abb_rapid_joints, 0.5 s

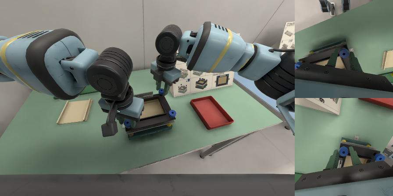R joints 118 21 -86 90 93 -96 119, 514 -67 1012, 1 0 -100, -76 -65 0, 34. L joints 127 27 -92 125 101 -87 -100, 353 69 1013, 1 0 -100, 29 96 1, 34. Torso joints 430. Base. Head 0 49. Camera 180 0 1337, 66 0 -75, 0 -100 0
T_ROB_R: MoveAbsJ [118.2,20.7,-86.1,89.9,93.4,-95.5,119.2], vmax, fine, tool0;
T_ROB_R: g_MoveTo 33.9;
T_ROB_L: MoveAbsJ [126.9,27.0,-91.8,124.8,100.9,-87.2,-99.8], vmax, fine, tool0;
T_ROB_L: g_MoveTo 33.9;
Set_torso [430.0];
Set_base [0.0,0.0,0.0];
Set_head [-0.1,48.6];

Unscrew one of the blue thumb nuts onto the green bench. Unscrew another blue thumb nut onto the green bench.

T_ROB_R: MoveAbsJ [119.7,20.9,-88.0,90.1,94.8,-93.8,170.2], vmax, fine, tool0;
T_ROB_R: g_MoveTo 30.9;
T_ROB_L: MoveAbsJ [123.8,27.2,-88.6,125.0,99.5,-89.9,-149.8], vmax, fine, tool0;
T_ROB_L: g_MoveTo 30.9;
Set_base [0.1,-0.2,0.0];
